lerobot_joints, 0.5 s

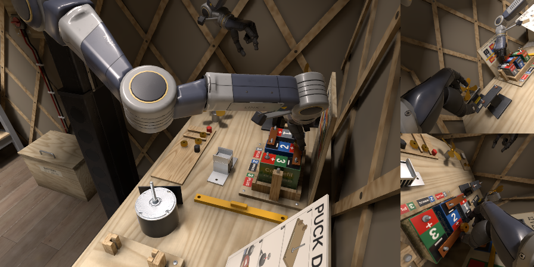R joints 13 62 -71 45 97 -65 -100, 590 0 133, 28 12 -95, -38 93 1, 15, tips 15 26 124, 15 69 126, 6 43 74, -10 40 66, -21 39 59. L joints 20 99 131 116 -59 -116 -164, 364 346 260, 48 -21 -85, -78 35 -52, 31, tips 15 -15 125, 15 -78 125, 6 -43 74, -10 -41 66, -22 -39 59. Torso joints 711. Base. Camera 579 -625 574, -34 75 -57, 92 38 -5
{"right_j1.pos": 12.8, "right_j2.pos": 62.3, "right_j3.pos": -71.5, "right_j4.pos": 44.5, "right_j5.pos": 96.8, "right_j6.pos": -65.1, "right_j7.pos": -100.2, "right_grip.pos": 16, "right_thumb_x.pos": 14.6, "right_thumb_y.pos": 26.0, "right_thumb_z.pos": 124.3, "right_index_x.pos": 15.1, "right_index_y.pos": 69.0, "right_index_z.pos": 125.7, "right_middle_x.pos": 6.2, "right_middle_y.pos": 43.1, "right_middle_z.pos": 73.5, "right_ring_x.pos": -9.8, "right_ring_y.pos": 40.1, "right_ring_z.pos": 65.7, "right_little_x.pos": -21.5, "right_little_y.pos": 39.1, "right_little_z.pos": 59.4, "left_j1.pos": 20.3, "left_j2.pos": 98.8, "left_j3.pos": 130.7, "left_j4.pos": 115.9, "left_j5.pos": -59.1, "left_j6.pos": -115.7, "left_j7.pos": -163.9, "left_grip.pos": 32, "left_thumb_x.pos": 15.2, "left_thumb_y.pos": -15.1, "left_thumb_z.pos": 124.6, "left_index_x.pos": 15.0, "left_index_y.pos": -78.2, "left_index_z.pos": 125.5, "left_middle_x.pos": 6.1, "left_middle_y.pos": -43.3, "left_middle_z.pos": 74.2, "left_ring_x.pos": -9.8, "left_ring_y.pos": -40.6, "left_ring_z.pos": 65.6, "left_little_x.pos": -21.6, "left_little_y.pos": -38.7, "left_little_z.pos": 59.4, "t1.pos": 710.6, "forward.pos": 0.0, "left.pos": 0.0, "turn_left.pos": 0.0}

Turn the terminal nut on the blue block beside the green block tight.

{"right_j1.pos": 13.5, "right_j2.pos": 61.9, "right_j3.pos": -71.8, "right_j4.pos": 45.7, "right_j5.pos": 95.9, "right_j6.pos": -63.8, "right_j7.pos": -98.0, "right_grip.pos": 0, "right_thumb_x.pos": 15.6, "right_thumb_y.pos": 34.0, "right_thumb_z.pos": 123.1, "right_index_x.pos": 16.5, "right_index_y.pos": 57.1, "right_index_z.pos": 123.8, "right_middle_x.pos": 6.2, "right_middle_y.pos": 43.2, "right_middle_z.pos": 72.7, "right_ring_x.pos": -9.9, "right_ring_y.pos": 40.2, "right_ring_z.pos": 65.6, "right_little_x.pos": -20.9, "right_little_y.pos": 39.0, "right_little_z.pos": 58.8, "left_j1.pos": 20.2, "left_j2.pos": 98.8, "left_j3.pos": 130.8, "left_j4.pos": 115.9, "left_j5.pos": -59.1, "left_j6.pos": -115.6, "left_j7.pos": -163.9, "left_grip.pos": 32, "left_thumb_x.pos": 15.1, "left_thumb_y.pos": -14.6, "left_thumb_z.pos": 124.6, "left_index_x.pos": 15.0, "left_index_y.pos": -78.0, "left_index_z.pos": 125.5, "left_middle_x.pos": 6.1, "left_middle_y.pos": -43.8, "left_middle_z.pos": 73.6, "left_ring_x.pos": -9.9, "left_ring_y.pos": -40.7, "left_ring_z.pos": 64.9, "left_little_x.pos": -21.3, "left_little_y.pos": -38.8, "left_little_z.pos": 58.6, "t1.pos": 710.5, "forward.pos": -0.1, "left.pos": -0.1, "turn_left.pos": 0.0}
